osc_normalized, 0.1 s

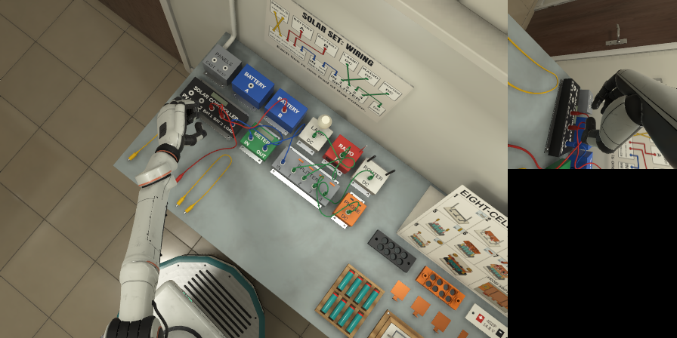R 588 459 118, 70 -14 -70, 31 94 12, 9, tips 24 45 155, 25 89 157, 9 61 105, -14 58 94, -31 56 84. Base. Camera 441 90 1404, 12 11 -99, 72 -70 1

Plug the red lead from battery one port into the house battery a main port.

[-0.050, -0.028, -0.008, 0.019, 0.076, 0.043, 0.86, 0.000, 0.000, 0.000, 0.000, 0.000, 0.000, 0.000, 0.000, 0.000, 0.000, 0.000, 0.000, 0.000, 0.000, 0.000, 0.000, 0.000, 0.000]
